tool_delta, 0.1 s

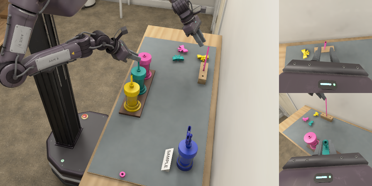R -8 792 1019, 71 64 30, 39 -1 -92, 19. L 312 808 1161, 57 78 -26, -42 0 -91, 28. Base. Camera 1823, 0 71 71, 100 -1 0

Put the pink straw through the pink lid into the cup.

R484500513500500500492 L500500516 B500500500
